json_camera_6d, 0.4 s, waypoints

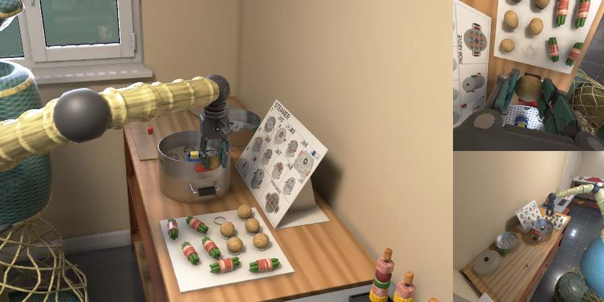R -40 28 1550, -3 89 46, -97 8 -21, 45. Base. Camera 927, 3 -89 -45
{"arm": {"position": [-0.040, 0.028, 1.550], "rotation": [0.222, 0.457, -0.861, -0.975, 0.079, -0.209], "gripper": 0.045}, "base": [0.000, 0.000, 0.000]}

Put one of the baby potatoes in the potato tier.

{"arm": {"position": [-0.077, -0.019, 1.617], "rotation": [0.270, 0.447, -0.852, -0.962, 0.102, -0.252], "gripper": 0.044}, "base": [0.000, 0.000, 0.000]}
